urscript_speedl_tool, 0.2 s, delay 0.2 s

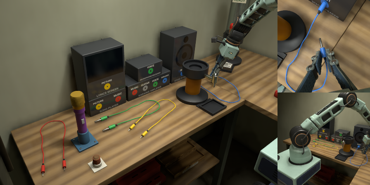R 386 608 1134, -30 95 6, 9 -3 100, 14. Base. Camera 671, 0 53 85, 100 1 0

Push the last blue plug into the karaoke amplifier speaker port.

speedl(in_tool([0.223, 0.026, -0.089, -0.14, 0.05, -0.48]), a=5)
rq_move(242)
set_base([0.000, 0.000, 0.00])
